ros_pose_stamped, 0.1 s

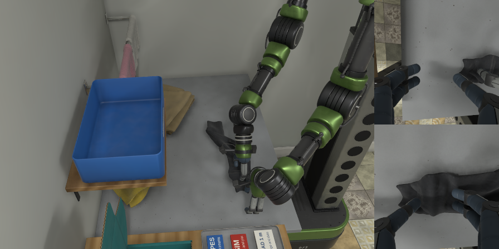R 392 241 37, 0 0 -100, 0 -100 0, 51, tips 0 -35 145, 12 33 147, -12 33 147. L 394 401 85, 14 -14 -98, 0 -99 14, 54, tips 0 36 146, 12 -35 147, -12 -35 146. Base. Camera 600 996 1001, -1 -73 -68, -100 4 -3
right_pose: {position: {x: 0.3924, y: 0.2410, z: 0.0365}, orientation: {x: 1.000, y: 0.000, z: 0.000, w: 0.001}}
right_gripper: {position: 0.0509}
right_thumb: {thumb_x: 0.0000, thumb_y: -0.0347, thumb_z: 0.1452}
right_index: {index_x: 0.0115, index_y: 0.0333, index_z: 0.1467}
right_middle: {middle_x: -0.0115, middle_y: 0.0333, middle_z: 0.1468}
left_pose: {position: {x: 0.3940, y: 0.4011, z: 0.0847}, orientation: {x: 0.995, y: 0.003, z: 0.071, w: 0.071}}
left_gripper: {position: 0.0543}
left_thumb: {thumb_x: 0.0000, thumb_y: 0.0364, thumb_z: 0.1458}
left_index: {index_x: 0.0115, index_y: -0.0349, index_z: 0.1465}
left_middle: {middle_x: -0.0115, middle_y: -0.0351, middle_z: 0.1464}
base: {forward: 0.0000, left: 0.0000, turn_left: 0.000}

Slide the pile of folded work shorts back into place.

right_pose: {position: {x: 0.3920, y: 0.2394, z: 0.0557}, orientation: {x: 1.000, y: 0.000, z: 0.000, w: 0.001}}
right_gripper: {position: 0.0558}
right_thumb: {thumb_x: 0.0000, thumb_y: -0.0369, thumb_z: 0.1453}
right_index: {index_x: 0.0115, index_y: 0.0357, index_z: 0.1468}
right_middle: {middle_x: -0.0115, middle_y: 0.0356, middle_z: 0.1469}
left_pose: {position: {x: 0.3939, y: 0.4011, z: 0.0847}, orientation: {x: 0.995, y: 0.003, z: 0.071, w: 0.070}}
left_gripper: {position: 0.0551}
left_index: {index_x: 0.0115, index_y: -0.0347, index_z: 0.1466}
left_middle: {middle_x: -0.0115, middle_y: -0.0356, middle_z: 0.1464}
base: {forward: 0.0000, left: -0.0001, turn_left: 0.000}
